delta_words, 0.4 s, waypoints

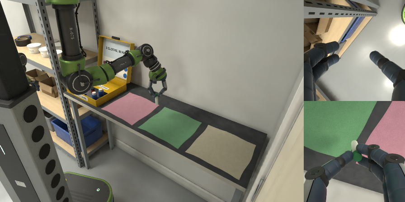R 38 565 940, 0 100 -1, -99 1 13, 4, tips 0 -10 145, 12 11 147, -12 11 147. L -684 635 1039, 3 88 48, -6 48 -88, 50, tips 0 34 145, 12 -32 147, -12 -32 147. Base. Camera 718, 1 54 84, 100 -2 0

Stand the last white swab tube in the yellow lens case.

R left 140 up 6 away 109 ccw 20 close 4t500506497i500494498m500495498 L right 0 open 1t500500500i500500500m500500500 B500500500
